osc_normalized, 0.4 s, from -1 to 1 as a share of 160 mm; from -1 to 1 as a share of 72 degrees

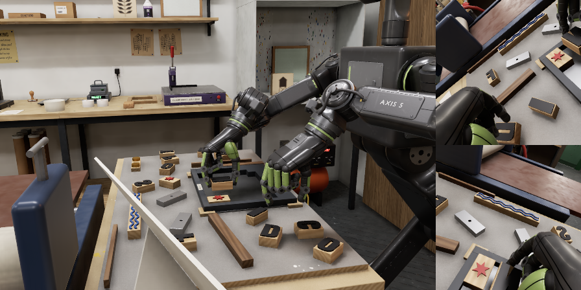R 497 57 63, 0 34 -94, 100 -1 -1, 30, tips 15 15 124, 15 76 125, 6 45 63, -10 43 56, -22 42 50. L 398 239 85, 0 -1 -100, -100 0 0, 34, tips 15 -13 124, 15 -80 125, 6 -43 74, -10 -40 66, -21 -39 60. Base. Camera 656 906 386, -17 -95 -26, -98 18 -2

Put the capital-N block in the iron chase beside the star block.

[-0.015, 0.020, -0.094, -0.001, -0.002, 0.009, 0.69, 0.000, 0.000, 0.000, 0.000, 0.000, 0.000, 0.000, 0.000, 0.000, 0.000, 0.000, 0.000, 0.000, 0.000, 0.000, -0.002, 0.001, 0.000, 0.000, 0.000, 0.000, 0.30, 0.000, 0.000, 0.000, 0.000, 0.000, 0.000, 0.000, 0.000, 0.000, 0.000, 0.000, 0.000, 0.000, 0.000, 0.000, 0.000, 0.000, 0.000]
